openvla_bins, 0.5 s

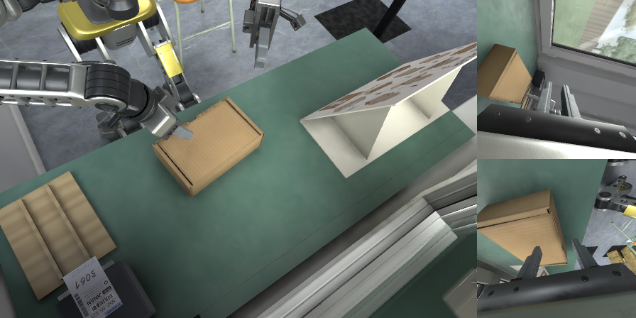R -134 -77 660, 33 17 93, -64 -68 35, 60. L 46 -206 621, -10 94 -33, 10 -32 -94, 19. Base. Camera 663, 11 -42 -90

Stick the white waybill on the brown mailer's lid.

101 169 99 72 124 150 122 127 138 126 194 138 139 36 128 128 128
